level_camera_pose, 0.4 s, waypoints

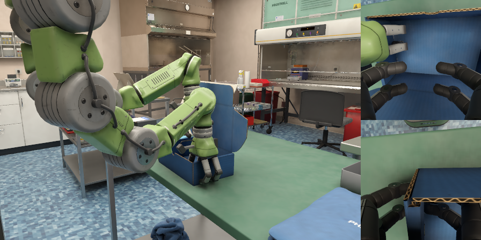R 70 379 815, 3 100 -4, -50 5 86, 6, tips 18 -12 131, 18 11 132, -18 11 131, -18 -12 131. L 57 267 932, 11 98 -17, -44 20 88, 40, tips 18 28 132, 18 -27 131, -18 -28 131, -18 27 131. Base. Camera 383, 0 21 98, 100 1 0
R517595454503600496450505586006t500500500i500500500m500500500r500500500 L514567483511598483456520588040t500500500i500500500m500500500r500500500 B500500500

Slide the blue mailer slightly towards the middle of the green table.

R522595455503600496446505584000t500501499i500496498m500496498r500504499 L497566502502600497451504587040t500500499i500499500
